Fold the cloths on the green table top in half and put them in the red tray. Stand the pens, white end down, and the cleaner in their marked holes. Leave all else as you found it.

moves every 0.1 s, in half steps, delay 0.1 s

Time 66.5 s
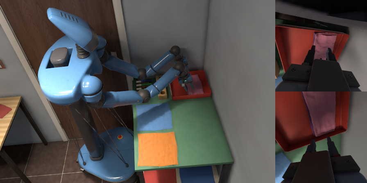C543 R562829600534594502594466505040e477799560 L560829650534594502594466504040e472816637

R498466500e500464500 L500466500e498464500
R498456500e500456500 L498456500e500458502
R500448500e502452502 L498448500e502454502
R500446498e502452502 L500446500e504454502
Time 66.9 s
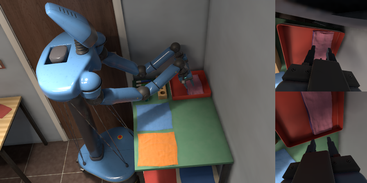C543 R562821600534594502594466505040e477792560 L560821650534594502594466504040e472808637

R500452498e500456502 L500454500e502456502
R500454500e500456502 L500454500e500456502
R500456500e500456502 L500456500e500458500
R498456500e500458502 L500456500e500458500
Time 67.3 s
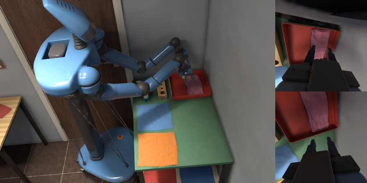C543 R562810600534594502594466505040e477782560 L560810650534594502594466504040e473798637

R498460500e500460500 L498460500e498460500
R500458500e500458502 L500458500e500458500
R500458500e500458502 L500458500e500458500
R500458500e500458500 L500458500e500460500
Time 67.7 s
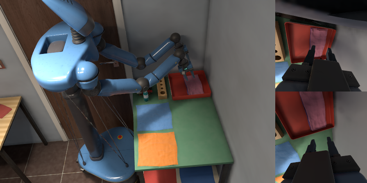C543 R562801600534594502594466505040e477773560 L560801650534594502594466504040e473789637

R498462500e500460500 L498462498e498462500
R500458500e500458500 L498458498e500460500
R500458500e500458500 L500458500e500458500
R500458500e500458500 L500458500e500458502
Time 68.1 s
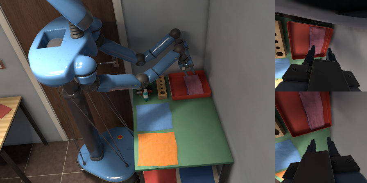C543 R562792600534594502594466505040e477764560 L560792650534594502594466504040e473780637

R498464500e498460500 L500462500e498460500
R498472500e498464500 L500472500e496466500
R500484500e498478500 L500486500e496480500
hold
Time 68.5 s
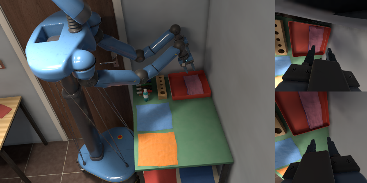C543 R562785600534594502594466505040e477755560 L560785650534594502594466504040e472771637

R500500498
L500498500
hold
R498498500
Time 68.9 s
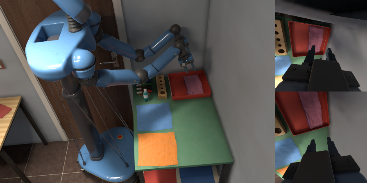C543 R562785600534594502594466505040e477755559 L560785650534594502594466504040e472771637

R496498498 L498498498
R496502492 L496500492
R493506482500500502503 L491504482500500500503
R489508472 L489510472500500502500
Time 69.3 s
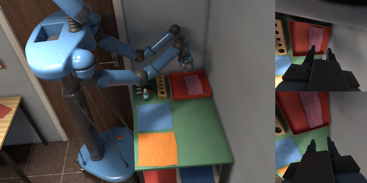C543 R561786599534594502594466505040e477756559 L559785649534594502594466504040e472771637

R485512461500500502504 L485514463500500504504
R480518451498502504500 L480516453
R478520445498502504505 L478520447498500504500
R476522441500500504500 L476522441
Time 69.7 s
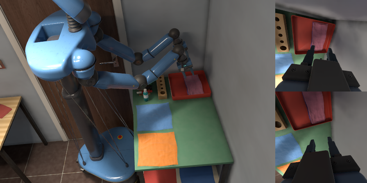C543 R558789590532595501595468504045e474762554 L556789640532595502595468504044e469774633

R474524437500500504500 L472524439500500504503
R472526435498500506500 L470526435500502506500
R470528433498500506503 L470526433498502506500
R468528435500500506500 L470528435498500506500
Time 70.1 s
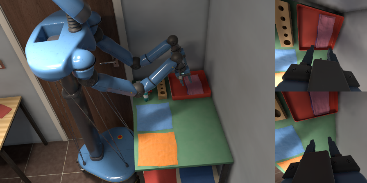C543 R552794576528596501596471504048e470772547 L550794626529596501596471504047e465779626

R468528437500500506500 L468528439500500506503
R468528441498500506500 L468526441500500506500
R466528445498500506500 L468526443
R466528447 L466528445500500504500
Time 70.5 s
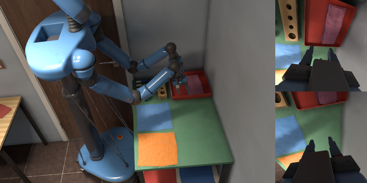C543 R545801563525597501597475504048e464780539 L543800612525597501597475504050e460783620

R464528447500500506500 L464530443500500506500
R462530445500500508500 L460530441498500506500
R460532443498500506500 L458532439498500506500
R456534442498502506500 L456534438500500508500
